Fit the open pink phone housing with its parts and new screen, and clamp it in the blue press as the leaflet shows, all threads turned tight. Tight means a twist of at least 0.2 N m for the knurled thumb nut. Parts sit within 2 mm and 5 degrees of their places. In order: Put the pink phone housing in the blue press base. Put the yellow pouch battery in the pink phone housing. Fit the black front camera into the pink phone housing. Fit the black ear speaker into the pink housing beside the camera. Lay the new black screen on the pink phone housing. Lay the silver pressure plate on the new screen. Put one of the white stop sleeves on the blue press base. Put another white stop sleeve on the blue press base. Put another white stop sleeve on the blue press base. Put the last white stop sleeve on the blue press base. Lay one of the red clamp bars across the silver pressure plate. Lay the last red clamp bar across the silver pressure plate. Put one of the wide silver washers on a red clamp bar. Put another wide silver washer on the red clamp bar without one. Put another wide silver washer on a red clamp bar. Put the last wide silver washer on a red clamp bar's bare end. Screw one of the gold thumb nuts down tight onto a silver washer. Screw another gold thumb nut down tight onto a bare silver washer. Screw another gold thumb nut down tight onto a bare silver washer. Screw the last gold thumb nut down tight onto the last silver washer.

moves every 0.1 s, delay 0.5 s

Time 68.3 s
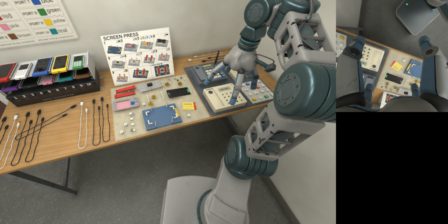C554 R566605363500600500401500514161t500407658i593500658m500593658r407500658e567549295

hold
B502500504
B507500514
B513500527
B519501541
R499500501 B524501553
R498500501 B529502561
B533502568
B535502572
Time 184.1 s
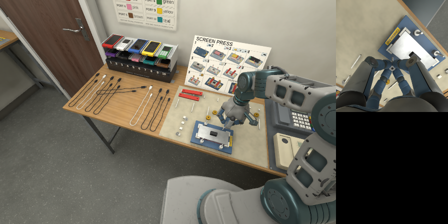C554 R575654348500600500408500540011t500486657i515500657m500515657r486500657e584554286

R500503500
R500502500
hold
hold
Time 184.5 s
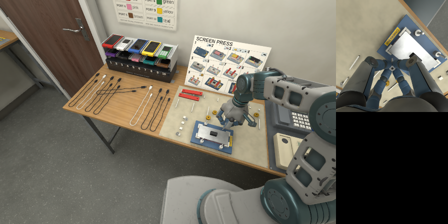C554 R575656347500600500408500540011t500486657i515500657m500515657r486500657e584554286

hold
R500504500t500506497m500488493
R500508500
R500511500
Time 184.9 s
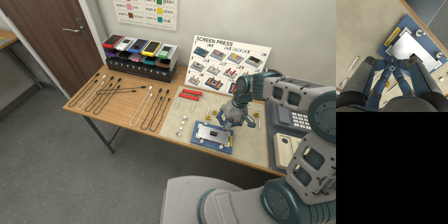C554 R575658347500600500408500540011t500486657i515500657m500515657r486500657e584554287

R500510500
R500508500
R500506500
hold
R500501500
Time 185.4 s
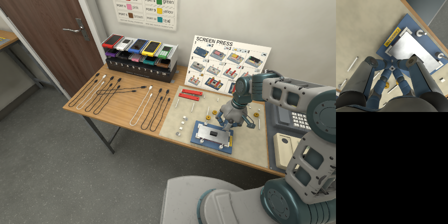C554 R575659347500600500408500540010t500486657i515500657m500515657r486500657e584555288

hold
hold
Rt500503499i494500497m500494497r506500497
Rt500501500i501500500m500501500r501500500
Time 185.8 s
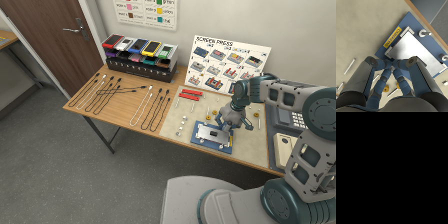C554 R575663348500600500408500540010t500486657i515500657m500515657r486500657e584555290

Rt500498500i502500500m500502500r498500500
Rt500496500i504500500m500504500r496500500
hold
hold
Rt500498500i502500500r497500500
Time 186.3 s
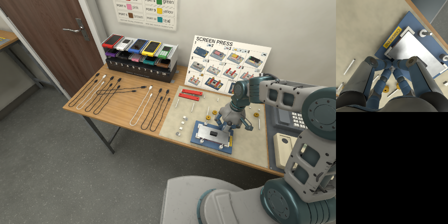C554 R575663348500600500408500540011t500485657i515500657m500515657r486500658e584555290

hold
R500496500
R500489500t500499500m500501500
R500488500
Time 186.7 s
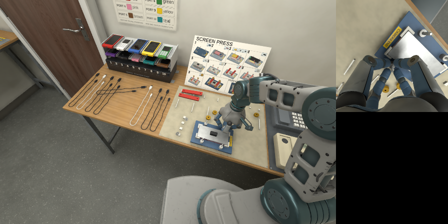C554 R575663348500600500408500540019t500482657i519500657m500519657r482500658e584555290

R500493500
hold
hold
hold
R498494504t500489500i511500500m500511501r489500500
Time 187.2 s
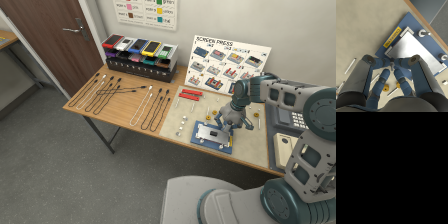C554 R575661347500600500408500540021t500480657i520500657m500520657r480500658e584555289

R494487511500498500500
R488484524500493499500e495505513
R482486537499488499500m500504500
R476489548498483499500
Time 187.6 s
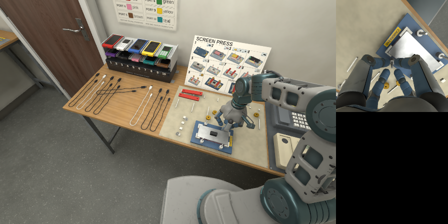C554 R575659348500600500408500540022t500480657i520500657m500520657r480500658e584554288

R472492556498479499500
R470496559498477498500
R469498560499476498500
R469501560499476498500
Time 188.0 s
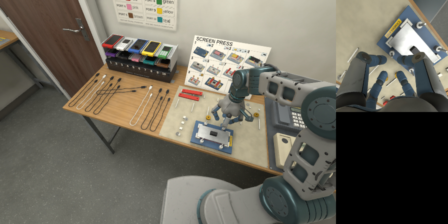C554 R571654355500600500406500534043t500469657i530500658m500530658r470500658e583555290

R470504559499476498500
R471508558500477497500
R472511556500479497500
R475514548501483498500
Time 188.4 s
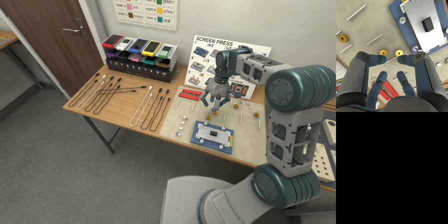C554 R560651377502600496400503504044t500469657i531500658m500531658r469500658e575561310

R480517538501487499500
R489517524501493499500
R495516514501497499500
R498510506
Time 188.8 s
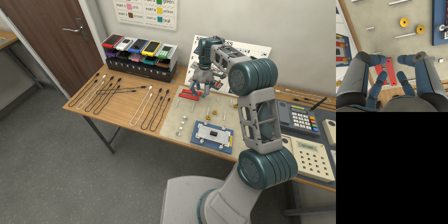C554 R548653402506600495405505470044t500469657i531500658m500531658r469500658e562572333

R500503502
hold
hold
hold
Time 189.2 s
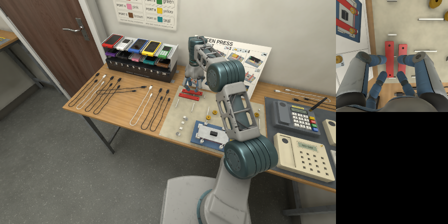C554 R541660415508600496411506456044t500469657i531500658m500531658r469500658e550583348

hold
hold
R501500500
hold
hold
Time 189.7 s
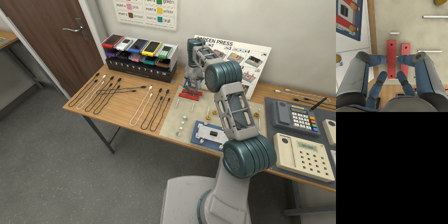C554 R540661417509600497411506455044t500469657i531500658m500531658r469500658e549585349

hold
Rt500501500i497500499m500496499r504500499
Rt500505498i491500497m500490497r510500497
Rt500502500i497500499m500496499r504500499
Rt500506498i491500497m500491497r509500497
R500502500t500499500i500500501m500500501r500500501
R500507500t500504499i494500498m500494498r506500498e502506500
R500511500t500498502i505500502m500506502r494500502e503508500
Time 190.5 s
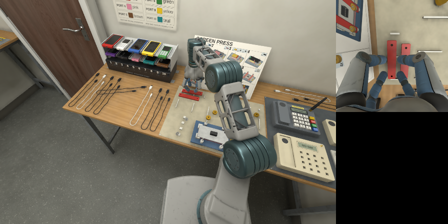C554 R541661417509600497411506455042t500469657i530500657m500530657r470500657e549585349

R500511500
R500510500
R500508500
R501506500
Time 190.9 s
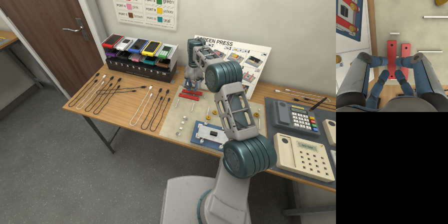C554 R541662417509600497411506455031t500473656i524500656m500523656r477500656e549585349

hold
hold
hold
Rt500505500i496500500m500495500r505500500
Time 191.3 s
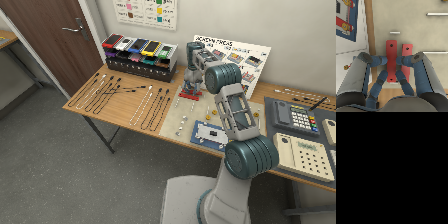C554 R541667417509600497411506455037t500472658i528500657m500528657r472500657e550588350

hold
Rt500506500
Rt500506499i496500500m500495500r505500500
Rt500506499i496500500m500495500r505500500
Rt500501499i501500500m500499500r502500500
Rt500505498i494500498m500493497r507500497
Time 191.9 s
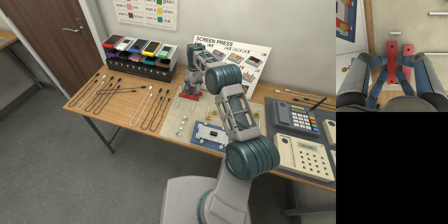C554 R541668417509600497411506455036t500473658i528500657m500528657r472500657e550589350

Rt500510495i487500494m500486493r513500493
Rt500513494i481500491m500481490r519500490
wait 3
R500495499
R500488497500501500500
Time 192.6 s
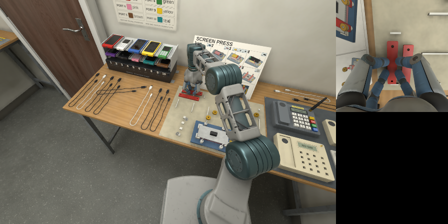C554 R541667417509600497411506455027t500478658i524500658m500523658r477500658e550588350

R501481493501503500500
R502477487501505500500
R503475477500511501500
R503476468500518501500
R505478457500525502500e525477464
R506480449501532502500e528476456
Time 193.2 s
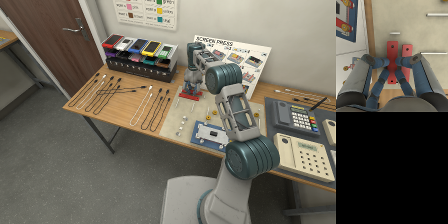C554 R541665416509600497411506456027t500478658i524500658m500523658r477500658e550587349

R508483441501538502500
R507487437501541502500
R507491435501543502500
R507494434501544502500
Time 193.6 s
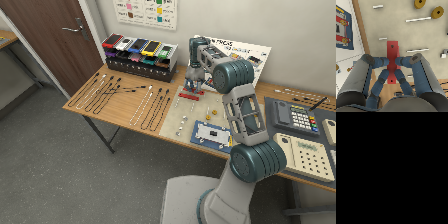C554 R542656407508600497405506470027t500478658i524500658m500523658r477500658e554578341

R507497434501544502500
R507501436501542502500
R506504444501535501500
R505507454500527500500
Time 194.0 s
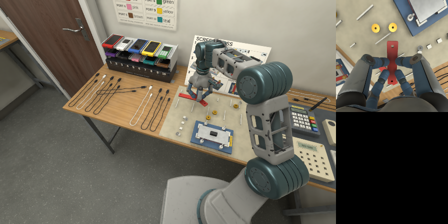C554 R544649384504600497402504521027t500478658i524500658m500523658r477500658e565567320

R503509468500517500500
R502510480499508500500
R501506491
hold
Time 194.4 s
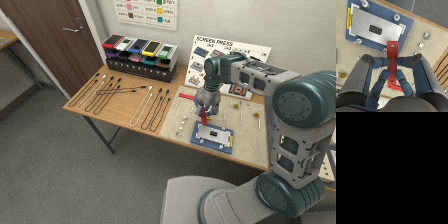C554 R547648357500600500433501574027t500478658i524500658m500523658r477500658e574556296

R500500500500500501500
hold
hold
R500502501499499500500
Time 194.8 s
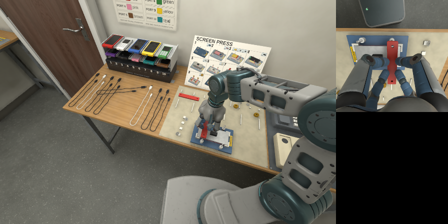C554 R548652343501600501455500589027t500478658i524500658m500523658r477500658e577553285

R500504500499498500500
R500505500
R500505500
R500505500
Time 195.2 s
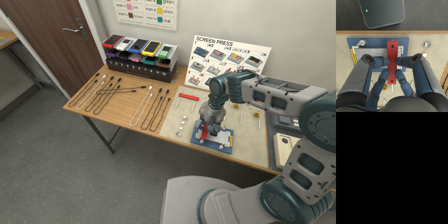C554 R549652342500600500456500590027t500478658i524500658m500523658r477500658e577553285

R500505500
R500504500
R500503500
hold
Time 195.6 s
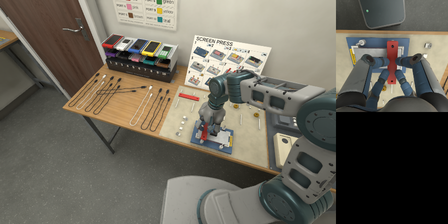C554 R549654342500600499454501589027t500478658i524500658m500523658r477500658e577554286

hold
hold
R500504500e498505499
R500509500e498504501
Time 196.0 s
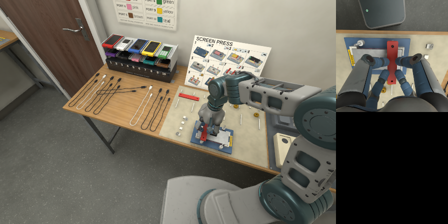C554 R549656342500600499454501589027t500478658i524500658m500523658r477500658e576554287

R500511499e497504505
R500510501
R500508500
R500506499
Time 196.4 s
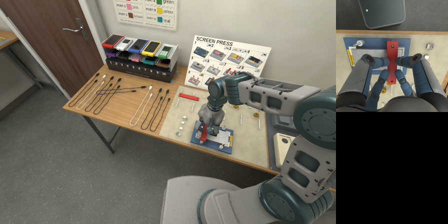C554 R549656342500600499454501589027t500478658i524500658m500523658r477500658e576554287

hold
hold
hold
Rt500511495i484500492m500483492r516500492
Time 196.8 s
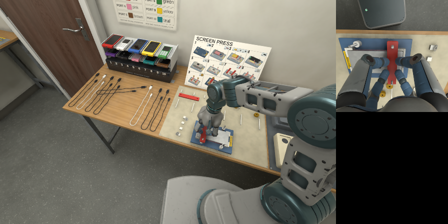C554 R549661342500600499454501589027t500478658i524500658m500523658r477500658e575556288

Rt500504497i492500496m500492496r507500496
Rt500496499i502500499m500502499r497500499
Rt500493500i505500500m500506500r493500500
Rt500492501i506500501m500507500r492500501
Rt500495501i505500501r495500501
Ri502500500m500502500r498500500
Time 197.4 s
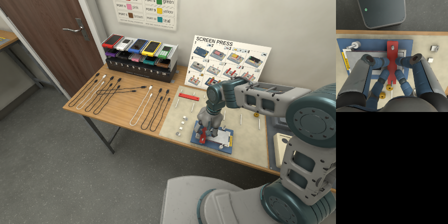C554 R549662342500600499454501589027t500478658i524500658m500523658r477500658e575556289

hold
R500497500
R500490500
R500488500
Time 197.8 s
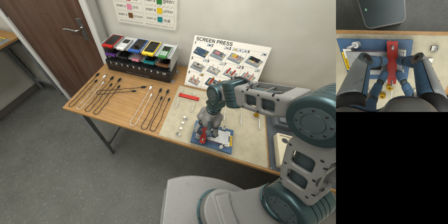C554 R549662342500600499454501589037t500472657i528500657m500528658r472500657e575556289

R500492500
hold
hold
hold
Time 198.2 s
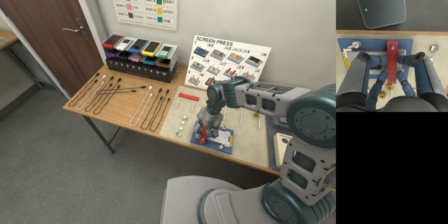C554 R549661342500600499454501589041t500470658i530500657m500530658r470500657e575556289

hold
hold
R499500500
hold
hold
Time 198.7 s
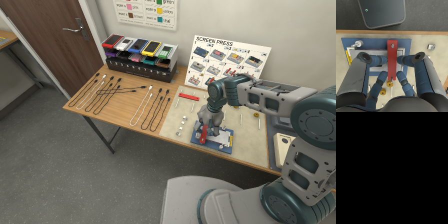C554 R549658342500600499454500589041t500470658i530500657m500530658r470500657e576555287

hold
R499494504500499500500t500498500i502500500m500502500r498500500
R498488510500497500500
R495485521500489500500
R493486534500480500500
R490489547500469500500
R488492555500461500500
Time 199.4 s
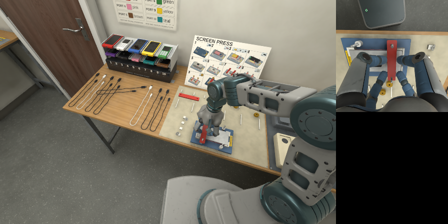C554 R548658342500600499454501589041t500470658i530500657m500530658r470500657e576555287

R486496558501457500500
R486500560501455500500e483523547
R486503560501455500500
R486507560501456500500
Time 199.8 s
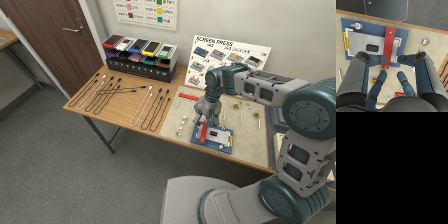C554 R546652353500600499437500577045t500468658i531500657m500532658r468500658e574556293

R486511558501458501500
R487515554502462501500
R490518544502470500500
R492520533502480500500
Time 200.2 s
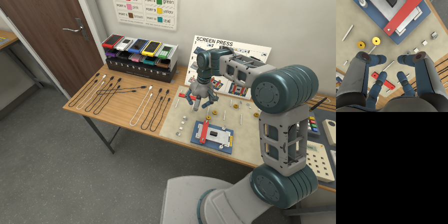C554 R541651377500600499403500525045t500468658i531500657m500532658r468500658e568563312

R495520520502490500500
R499517510
R500509504501499500500
hold
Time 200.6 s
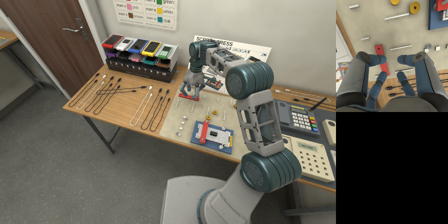C554 R535656400499600498405499468045t500468658i531500657m500532658r468500658e560575332

hold
R500500499
hold
Rt500502499i498500499m500497499r503500499
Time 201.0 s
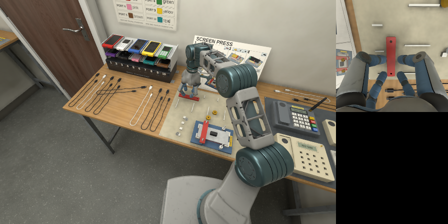C554 R534663408500600499410499456045t500468658i531500657m500532658r468500658e556582341

Rt500506498i492500497m500491497r509500497
Rt500502499i497500499m500496499r503500499
Rt500505498i492500497m500492497r508500497
Rt500499501i502500502m500502502r498500502
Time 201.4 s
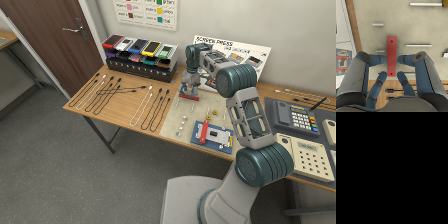C554 R534663408500600500411499455045t500468658i531500657m500532658r468500658e556583341

Rt500502500i498500500m500497500r503500500
Rt500505498i492500497m500491497r509500497
Rt500501500i499500500m500499500r501500500
R500503500500501500500t500497502i504500502m500505502r495500502
R501507500
R501510500
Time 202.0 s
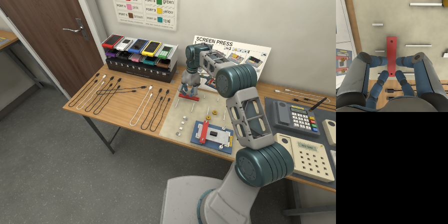C554 R534663408500600500411499455034t500473656i526500656m500525656r475500656e556582341

R501511500501500499500
R500510500
R500508499m500501500
R500505499
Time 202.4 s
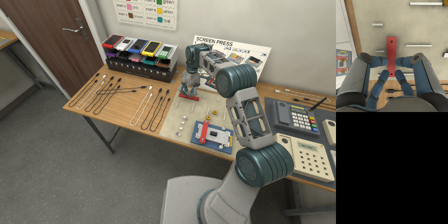C554 R534664408499600500410499456033t500473657i525500656m500525656r475500656e556583341

hold
hold
Rt500506500i496500500m500495500r505500500
hold
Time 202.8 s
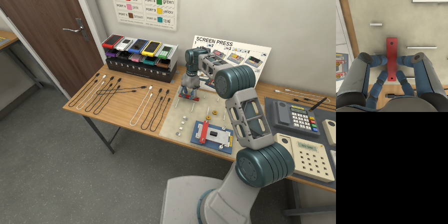C554 R534668408500600500410501456038t500471658i528500657m500528658r472500658e556584342

Rt500506500i495500500m500495500r505500500
Rt500506500i495500500m500495500r505500500
Rt500500499i495500500m500495500r505500500
Rt500503499i499500499m500498499r502500499
Rt500507497i492500496m500491496r509500496
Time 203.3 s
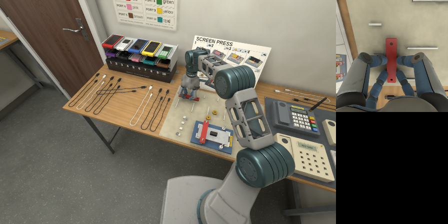C554 R534669408500600501410501456037t500472658i528500657m500528658r473500658e556584342

Rt500512495i485500492m500484492r515500492
R500501500t500514493i481500490m500480490r519500490
hold
Ri481500491
hold
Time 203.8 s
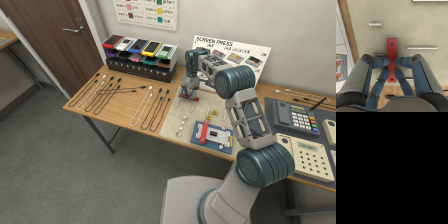C554 R534669408500600501410501456028t500477658i524500658m500524658r477500658e556584342

hold
R500495499
R501488498500501500500e502498497
R504479493500503500500
R508475486500506500500
R512474477500511500500
R516475468500518500500
R521477458499526501500
R525479450499532501500
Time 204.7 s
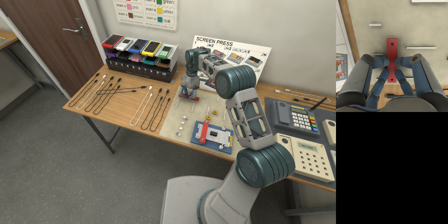C554 R534667407500600501410500456027t500477658i524500658m500523658r477500658e556584341

R529483444499538500500
R531487440499541500500
R532491438499543500500
R532494438499543501500
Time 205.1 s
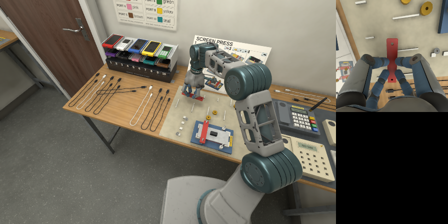C554 R539657398500600501404501471027t500478658i524500658m500523658r477500658e561575331

R531497438499542501500
R531500440498540501500e519489446
R527504447498535500500
R523507455499528500500
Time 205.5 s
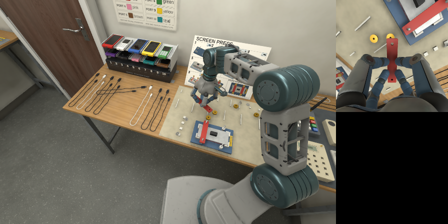C554 R550650376500600501403500523027t500478658i524500658m500523658r477500658e572562310

R516510469499517500500
R510510481499508500500
R505506491499503500500
hold
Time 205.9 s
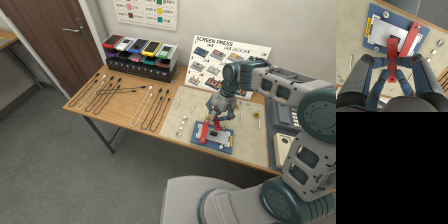C554 R563648351500600501432499574027t500478658i524500658m500523658r477500658e581554286

hold
hold
R501502501499499500500
R502505502499499501500
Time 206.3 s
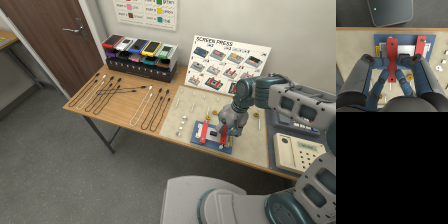C554 R570652337500600501456499590027t500478658i524500658m500523658r477500658e584552274

R502506502499499501500
R501505500
R499505500
R499504500
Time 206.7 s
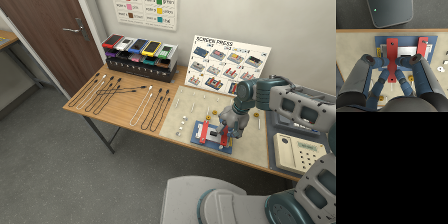C554 R570652336500600500456500590027t500478658i524500658m500523658r477500658e584552274

R500504500
R500503500
hold
R500500500
